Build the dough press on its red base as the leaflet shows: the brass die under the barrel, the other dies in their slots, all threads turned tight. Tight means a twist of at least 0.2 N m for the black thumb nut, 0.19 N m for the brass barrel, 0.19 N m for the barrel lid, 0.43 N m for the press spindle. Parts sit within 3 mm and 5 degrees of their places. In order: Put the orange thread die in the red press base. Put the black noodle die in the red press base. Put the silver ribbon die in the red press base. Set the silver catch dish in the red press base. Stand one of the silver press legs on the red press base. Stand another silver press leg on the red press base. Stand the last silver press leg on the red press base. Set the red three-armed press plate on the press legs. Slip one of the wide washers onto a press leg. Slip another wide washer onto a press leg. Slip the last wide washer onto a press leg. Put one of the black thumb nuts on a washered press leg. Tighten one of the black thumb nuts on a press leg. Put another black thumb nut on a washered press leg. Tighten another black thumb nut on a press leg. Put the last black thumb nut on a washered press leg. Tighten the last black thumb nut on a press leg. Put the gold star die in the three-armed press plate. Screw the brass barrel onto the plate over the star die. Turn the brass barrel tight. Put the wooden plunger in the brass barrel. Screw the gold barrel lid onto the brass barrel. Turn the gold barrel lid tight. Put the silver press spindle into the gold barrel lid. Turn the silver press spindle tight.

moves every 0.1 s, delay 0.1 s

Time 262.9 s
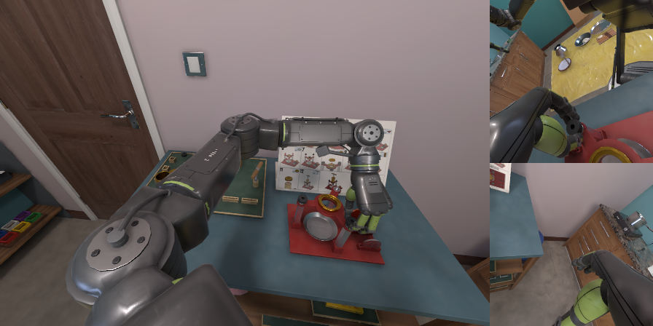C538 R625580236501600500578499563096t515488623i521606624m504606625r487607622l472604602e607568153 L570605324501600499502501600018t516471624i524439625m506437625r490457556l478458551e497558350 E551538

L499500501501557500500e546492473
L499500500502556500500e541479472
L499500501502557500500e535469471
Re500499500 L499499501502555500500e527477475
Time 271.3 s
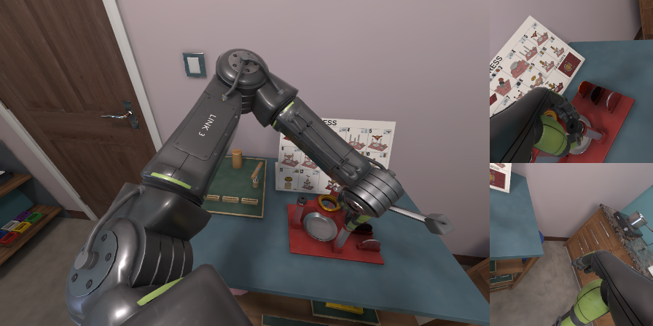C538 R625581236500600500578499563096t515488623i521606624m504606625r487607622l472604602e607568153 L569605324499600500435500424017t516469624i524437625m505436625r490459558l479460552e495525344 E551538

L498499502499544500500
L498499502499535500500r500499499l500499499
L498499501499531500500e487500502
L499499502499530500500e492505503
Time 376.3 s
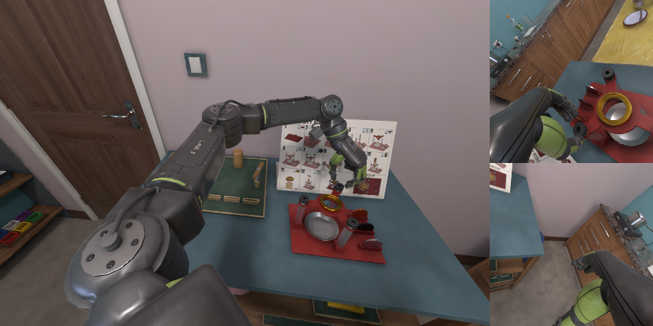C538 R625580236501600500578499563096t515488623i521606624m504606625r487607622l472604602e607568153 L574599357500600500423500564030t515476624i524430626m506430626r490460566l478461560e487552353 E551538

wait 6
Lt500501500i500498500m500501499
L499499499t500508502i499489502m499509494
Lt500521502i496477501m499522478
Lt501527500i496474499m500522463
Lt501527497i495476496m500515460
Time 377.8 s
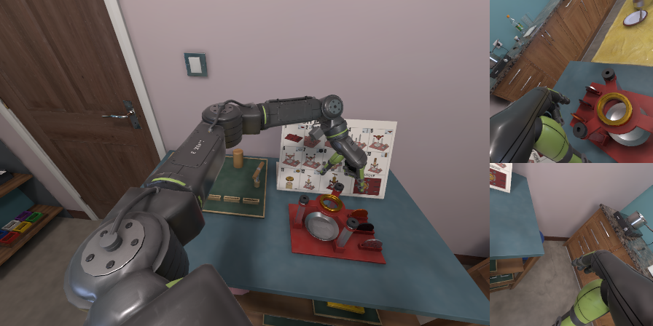C538 R625580236501600500578499563096t515488623i521606624m504606625r487607622l472604602e607568153 L574599357500600500423500564071t515511623i517394624m506456578r490460566l478461560e487551353 E551538

L493496501500499500500t500488502i499512502e496495501
L482490504
L468488508500498500500t500487501i500512501
L455492511500495500500t500491496i500511492
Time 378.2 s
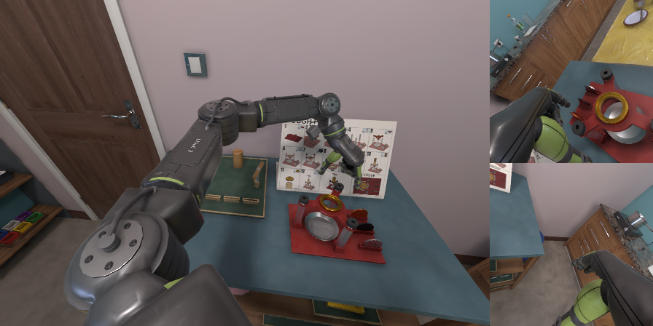C538 R625581236500600500578500563096t515488623i521606624m504606625r487607622l472604602e607568153 L571597358500600500423500563057t515503625i515404626m506457575r490460566l478461560e483550354 E551538

L447496513500494500500t500491492i500510489
L445499514499494500500t500494491i500504492e450501499
L446501514499493500500i500501495
L447502513500493500500t500498498i500501500
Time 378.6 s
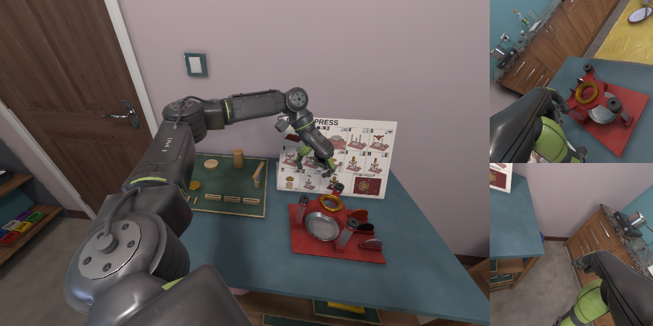C538 R625580236501600500578499563096t515488623i521606624m504606625r487607622l472604602e607568153 L550595363501600500418500557039t516491618i515417616m506457575r490460566l478461560e462550354 E551538

L447503513500493501500t499494499i500506498m501500498r500500499l500500499
L447504513500492501500t499499497i500500499m501500500r500499500l501500500
L447506513500492500500r500500501
L447506513500492500500r500500501
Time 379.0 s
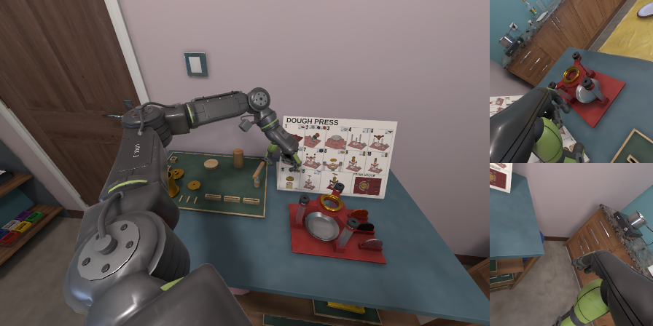C538 R625580236501600500578499563096t515488623i521606624m504606625r487607622l472604602e607568153 L527597370500600500412500547033t515487615i515420614m506457574r490460565l479461559e441553350 E551538

L448507513500492501500
L448508513500492501500
L448509513500492500500
L448509512500492500500
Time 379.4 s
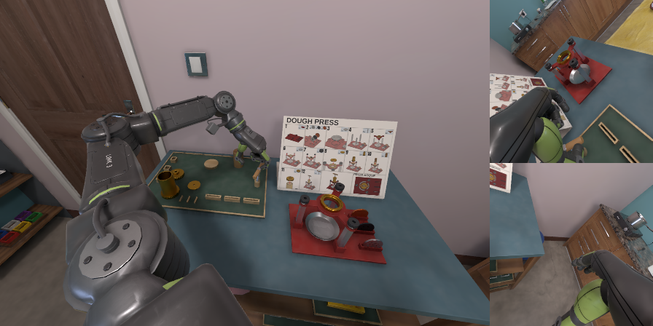C538 R626580236501600500578499563096t515488623i521606624m504606625r487607622l472604602e608568153 L504601376500600500406500535037t515489613i515417614m507457574r490460566l479461560e424556341 E551538

L448511512500492501500
Re500500501 L449513512500492501500e480507481
L450515512500493500500
L451516512500493500500
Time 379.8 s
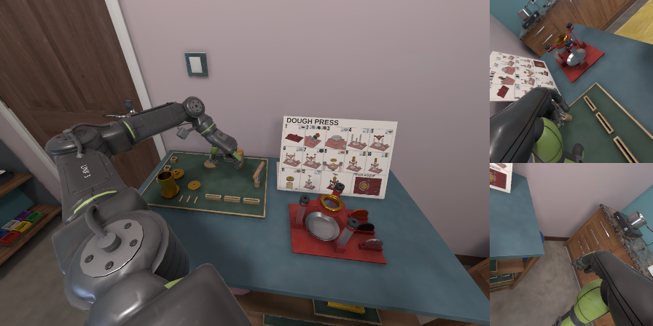C538 R626580236501600500578499563096t515488623i521606624m504606625r487607622l472604602e608568153 L481606382500600500403500523037t515489613i515417614m507457574r490460566l479461560e413558332 E551538

L452520512500493501500
L453524512500493501500
L458530510500493500500
L463536508500494500500
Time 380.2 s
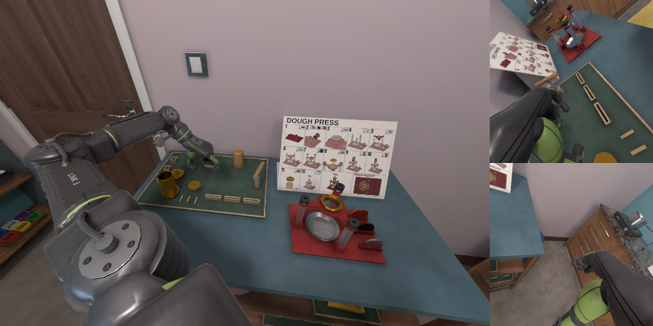C538 R626580236501600500578499563096t515488623i521606624m504606625r487607622l472604602e608568153 L460616387501600500401501513037t515489613i515417614m507457574r490460566l479461560e408560326 E551538

L473536506500495501500
L486532504
L495521501
L500508500501500500500
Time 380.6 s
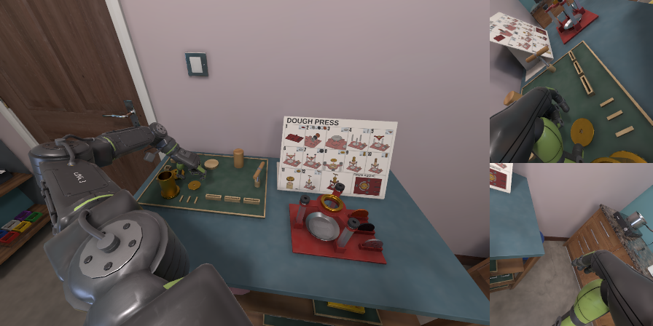C538 R626580236501600500578499563096t515488623i521606624m504606625r487607622l472604602e608568153 L447632390501600499400501505037t515489613i515417614m507457574r490460566l479461560e409560327 E551538

hold
hold
L500499499
L500502499
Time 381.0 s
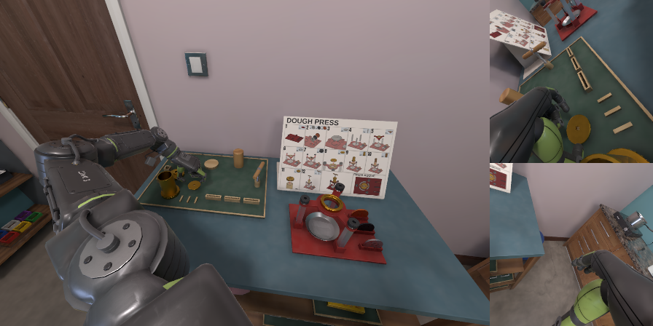C538 R626580236501600500578499563096t515488623i521606624m504606625r487607622l472604602e608568153 L447634391501600500400501505037t515489613i515417614m507457574r490460566l479461560e410561327 E551538

L501508501500500501500
L501512502
L501513501
L501509499
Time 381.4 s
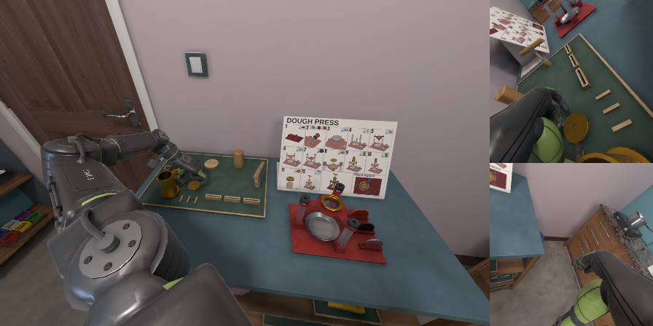C538 R626580236501600500578499563096t515488623i521606624m504606625r487607622l472604602e608568153 L447637391500600500400500505037t515489613i515417614m507457574r490460566l479461560e411561329 E551538

L501503499
L500500499
hold
hold
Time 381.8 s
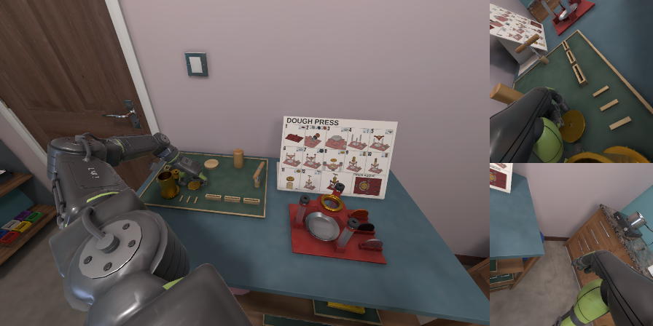C538 R626580236501600500578499563096t515488623i521606624m504606625r487607622l472604602e608568153 L447640391500600500400500505037t515489613i515417614m507457574r490460566l479461560e412561330 E551538

hold
hold
L502498499
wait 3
Lt501495494i500505494
hold
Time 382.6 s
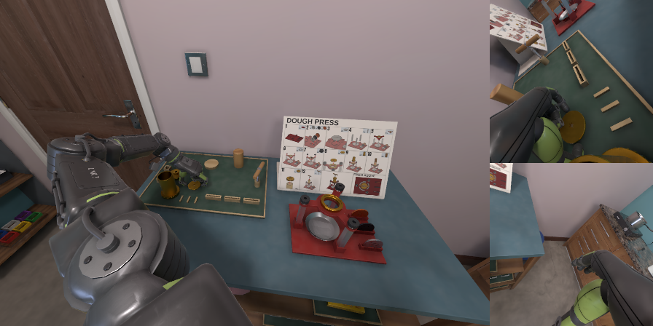C538 R626580236501600500578499563096t515488623i521606624m504606625r487607622l472604602e608568153 L448640391500600500400500505036t515489613i515417614m507457574r490460566l479461560e412561330 E551538

Lt501495495i501505495
Lt501496498i501504498
Lt501495499i501504499
Lt500498500i500502500
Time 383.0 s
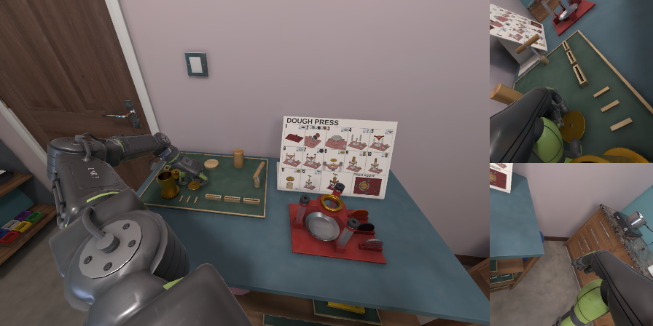C538 R626580236501600500578499563096t515488623i521606624m504606625r487607622l472604602e608568153 L448640391500600500400500505028t516483607i516423608m507457574r490460566l479461560e412561330 E551538

Lt500495499i501505499m500500498r500500498l500500498
Lt500492498i501508497m500500497r500500497l500500497
Li501509497m500500497r500500497
Lt500491497m500500497r500500497l501500497
Lm500500497r500500497
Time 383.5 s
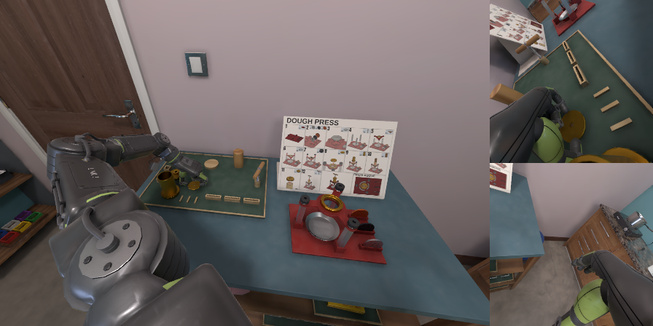C538 R626580236501600500578499563096t515488623i521606624m504606625r487607622l472604602e608568153 L448640391500600500400500505028t516483607i516423608m507457571r490460563l479461557e412561330 E551538

Lm500500497r500500497l501499498
Lt500492498m500500497r500500497l500500498
L502493499
L503483498m500500497r500499497l500500498
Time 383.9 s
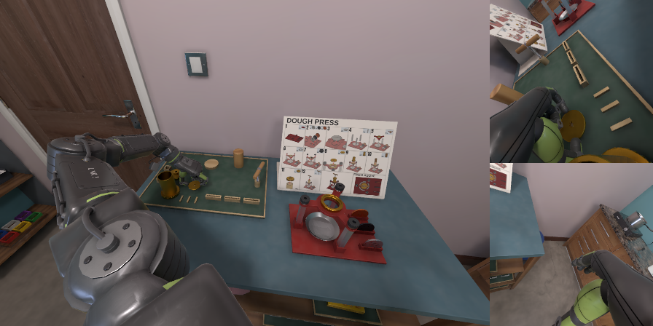C538 R626580236501600500578499563096t515488623i521606624m504606625r487607622l472604602e608568153 L448640391500600500400500505027t517482607i516422608m507457568r490460560l479461554e412561330 E551538

L510474495500499500500e490502488
L521468490i502510497m500500497l500499498
L533466486500498500500
L540470483500497500500m500499498r499499499l500499499
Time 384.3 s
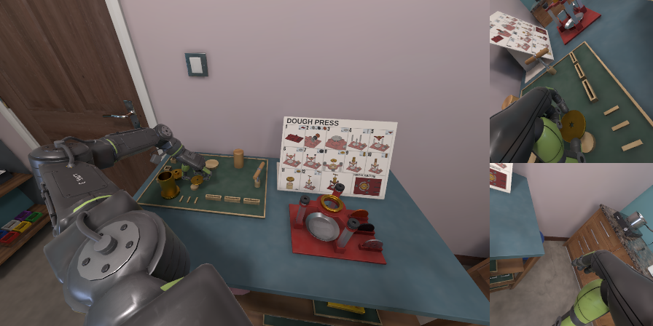C538 R626580236501600500578499563096t515488623i521606624m504606625r487607622l472604602e608568153 L455629388500600500400500504028t516483607i516423608m507457564r491459557l479460552e409561326 E551538

L544475482500497500500
L545478481500497500500
L547480480500497499500m500499499r500499499l500499499
L547481480500497499500
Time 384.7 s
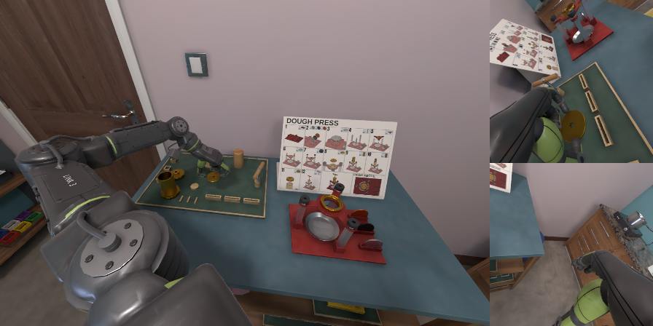C538 R626581236501600500578499563096t515488623i521606624m504606625r487607622l472604602e608568153 L473618381499600500400499500028t516483607i517423608m507456563r490458557l479459551e407559324 E551538

L547482480500497499500
L548483480500496499500
L548485479500496500500
L548485479500497500500
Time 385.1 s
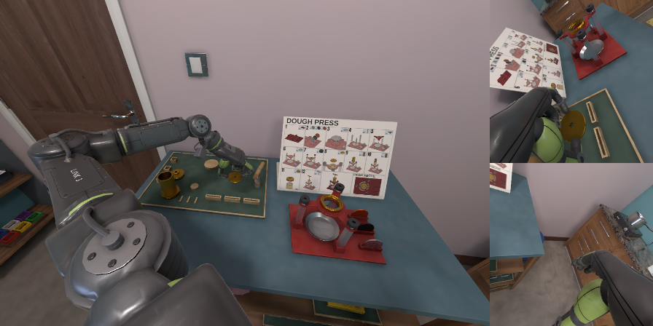C538 R626581236501600500578499563096t515488623i521606624m504606625r487607622l472604602e608568153 L494611372500600500400500494029t516483607i517423608m507455562r490458556l478459551e410558328 E551538

L548486480500497499500
L548486480500496499500
L547487479499496500500
L548487479500496500500
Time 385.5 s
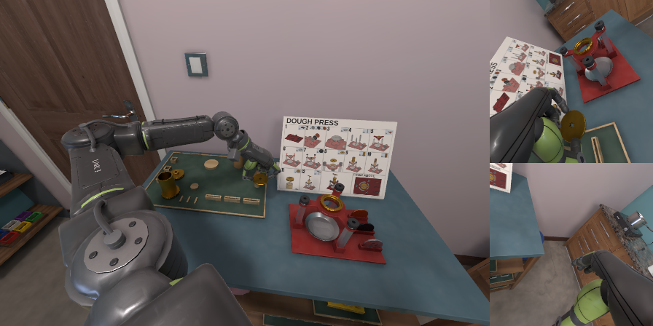C538 R626581236501600500578499563096t515488623i521606624m504606625r487607622l472604602e608568153 L515606364500600500401500489029t516483607i517423608m507455562r490458556l478459551e419557337 E551538

L548488479500497499500
Re500500499 L548489479500497499500e539494522
L548490479500497500500e542491520
L548490479500497500500
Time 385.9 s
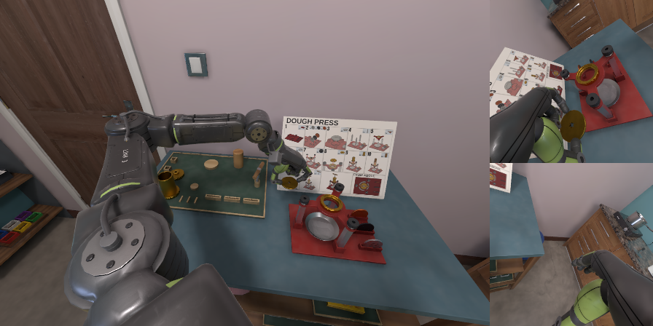C538 R626580236501600500578499563096t515488623i521606624m504606625r487607622l472604602e607568153 L537601355499600500401499484029t516483607i517423608m507455562r490458556l478459551e435555347 E551538

L548492479500497499500
L548494479500497499500
L540499481
L529505486500499499500
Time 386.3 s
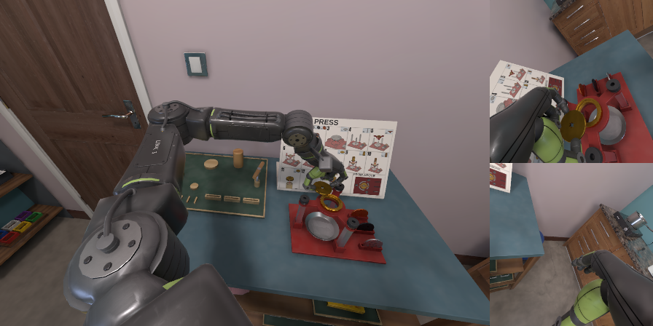C538 R625580236501600500578499563096t515488623i521606624m504606625r487607622l472604602e607568153 L558598346499600500402499480029t516483607i517423608m507455562r490458556l478459551e456552354 E551538

L517506492500499499500
L506503497
hold
hold
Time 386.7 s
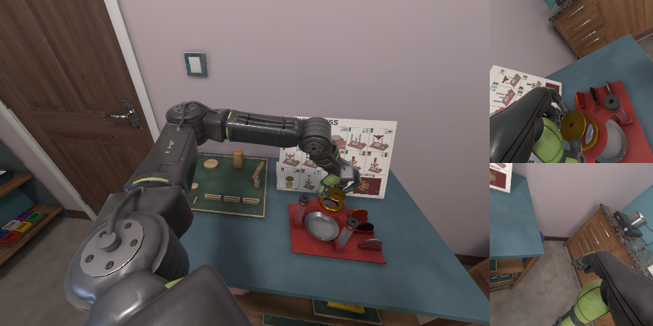C538 R625580236501600500578499563096t515488623i521606624m504606625r487607622l472604602e607568153 L565601343500600500402500479029t516483607i517423608m507455562r490458556l478459551e466552355 E551538

hold
L499499499
hold
L497501499
L496502498499500501500
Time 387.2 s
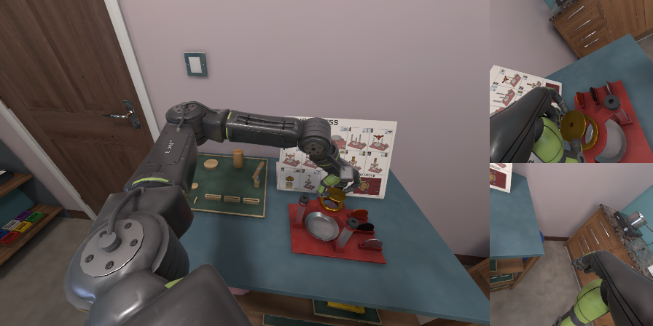C538 R625580236501600500578499563096t515488623i521606624m504606625r487607622l472604602e607568153 L565601343500600500402500479029t516483607i517423608m507455562r490458556l478459551e466552355 E551538

L497503499
L499503500
L499506500
L499510499
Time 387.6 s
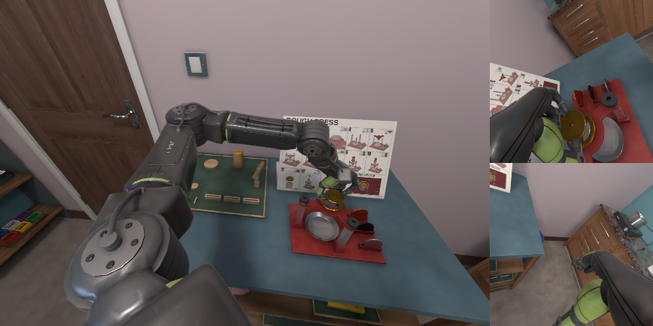C538 R625580236501600500578499563096t515488623i521606624m504606625r487607622l472604602e607568153 L564603343499600499402499479029t516483607i517423608m507455562r490458556l478459551e466553355 E551538

L499512499
L499511499
L499506500
Lt499491497i501510498r500499500e500498500
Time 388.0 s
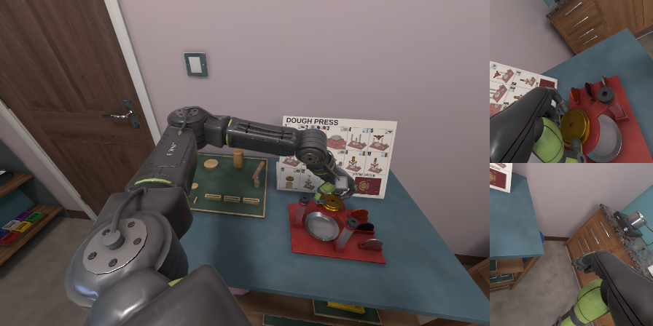C538 R625580236501600500578499563096t515488623i521606624m504606625r487607622l472604602e607568153 L564608342499600499402499479029t516483608i517423608m507455562r490458556l478459551e466555355 E551538

hold
hold
Lt500493498i501507499
Lt500498499i500503499
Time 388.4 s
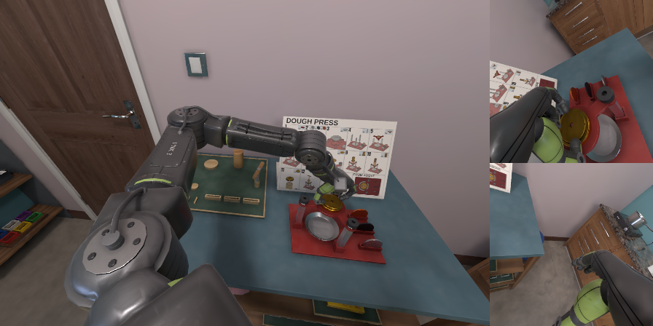C538 R625581236501600500578499563096t515488623i521606624m504606625r487607622l472604602e607568153 L564608343499600499402499479028t516483607i516423608m507455562r490457556l478459551e466554355 E551538

Lt500501500i500499500
L500499499t499503502i499497503
L499493499t499504502i499496504
L499487500
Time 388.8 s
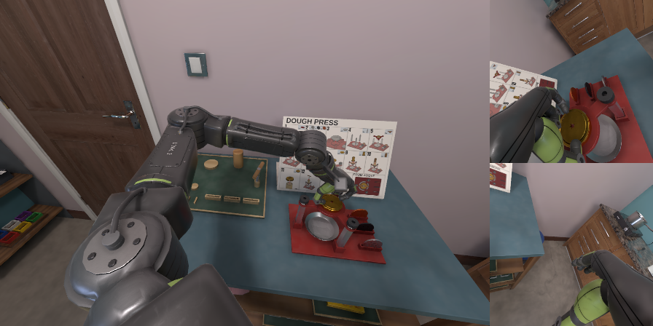C538 R625581236501600500578499563096t515488623i521606624m504606625r487607622l472604602e607568153 L564608343499600499402499479031t515484608i516422609m507455562r490457556l478459551e466554355 E551538

L499485500t500502501i500499500m500501502r500501502l500501501
L499487499m500502507r500502503l501502505
L499492499m500501509r500502507l500501504
Lm500501507r500500504l500501503
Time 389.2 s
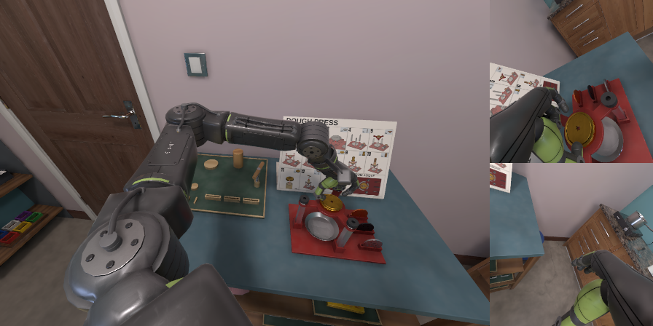C538 R625580236501600500578499563096t515488623i521606624m504606625r487607622l472604602e607568153 L564603343499600499402499479034t515487610i516419611m507457567r490459559l479460553e466553355 E551538

Lm500500505r500500503l500501504
Lr500500502l501501504
Ll501500504
Lm499499501r500500502
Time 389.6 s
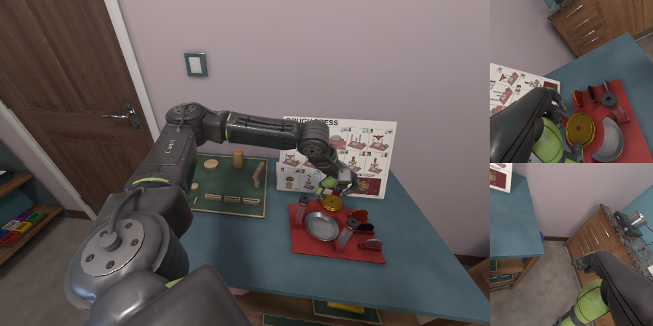C538 R625580236501600500578499563096t515488623i521606624m504606625r487607622l472604602e607568153 L564602343499600499402499479034t515487610i516419610m507457573r490459563l479461558e466552355 E551538

L498499500i499500500r500500502
Lm500500501
L498499500r500501501
hold
hold
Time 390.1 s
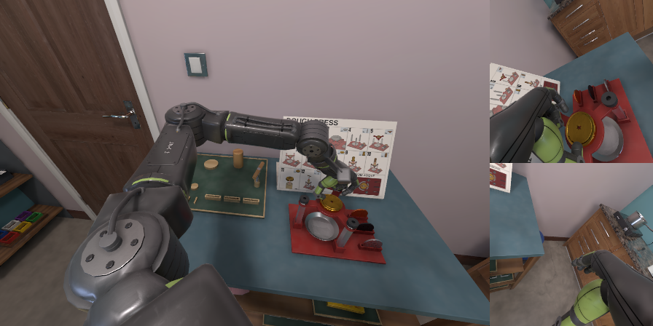C538 R625580236501600500578499563096t515488623i521606624m504606625r487607622l472604602e607568153 L563602343499600499402499479034t515487610i515419611m506457574r490460566l479461560e465553355 E551538

hold
Li500499502
Lt501504506i501494508m499499511
Lt501512512i502484513m498486534
Lt501520513i506479511m499456547
Lt497519507i506486506m501443537
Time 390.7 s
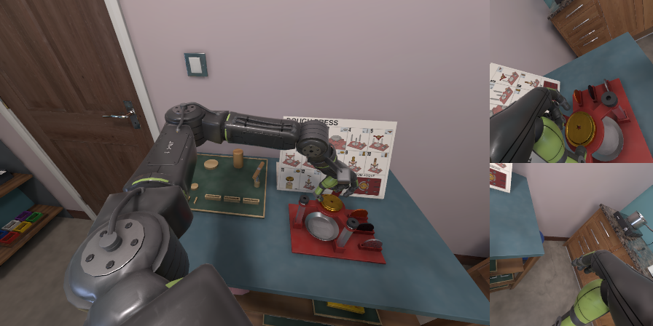C538 R625580236501600500578499563096t515488623i521606624m504606625r487607622l472604602e607568153 L563602343499600499402499479052t516495619i516406622m505451599r490460566l479461560e465553355 E551538

Lt500512501i506496501m502457515
Lt499505499i504498500m501475502
Li502497499
hold
